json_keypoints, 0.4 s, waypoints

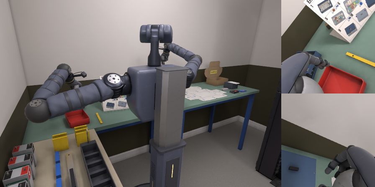R 654 -445 333, 6 -6 -100, 94 -34 7, 12, tips 15 28 124, 15 66 125, 6 44 74, -10 40 66, -22 39 59. L 357 376 199, 0 0 -100, -89 46 0, 95, tips 16 7 124, 23 -101 126, 6 -104 125, -10 -40 66, -21 -39 59. Base. Camera -701 431 547, 86 -40 -31, -42 -91 1
{"right": {"points": [647.3, -438.4, 452.3, 638.7, -439.9, 331.5, 669.1, -450.8, 333.8], "thumb": [15.4, 27.7, 124.4], "index": [15.4, 66.3, 125.5], "middle": [6.5, 43.7, 73.9], "ring": [-9.8, 39.8, 66.0], "little": [-21.5, 39.4, 59.2]}, "left": {"points": [356.8, 375.8, 319.3, 305.9, 402.8, 199.5, 407.5, 349.6, 199.2], "thumb": [15.6, 7.5, 124.0], "index": [23.5, -100.5, 126.0], "middle": [6.5, -103.9, 125.3], "ring": [-10.0, -39.9, 65.8], "little": [-21.2, -39.0, 59.3]}, "base": [0.0, 0.0, 0.000]}

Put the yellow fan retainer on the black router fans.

{"right": {"points": [647.7, -439.0, 451.8, 639.1, -440.4, 331.0, 669.5, -451.3, 333.3], "thumb": [15.6, 27.5, 124.4], "index": [15.3, 66.0, 125.4], "middle": [6.4, 43.8, 73.7], "ring": [-9.8, 39.8, 65.8], "little": [-21.4, 39.2, 59.2]}, "left": {"points": [363.0, 313.9, 338.8, 342.9, 346.0, 218.9, 383.1, 282.3, 218.7], "thumb": [15.2, -16.6, 124.5], "index": [23.4, -83.3, 125.5], "middle": [6.4, -82.7, 125.3], "little": [-20.9, -38.9, 59.3]}, "base": [0.0, 0.0, -0.001]}
